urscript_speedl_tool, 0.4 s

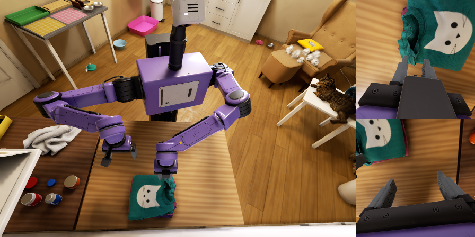R -173 669 251, 0 100 -7, -100 0 -4, 91. L 13 763 193, 1 99 -17, -100 0 -4, 34. Base. Camera 883, 8 82 56, 100 -10 0

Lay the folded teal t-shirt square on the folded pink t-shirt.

speedl(in_tool([0.000, 0.000, 0.000, 0.00, 0.00, 0.00]), a=5) # right
rq_move(7) # right
speedl(in_tool([0.001, -0.003, 0.012, 0.00, -0.01, 0.00]), a=5) # left
rq_move(163) # left
set_base([0.000, 0.000, 0.000])
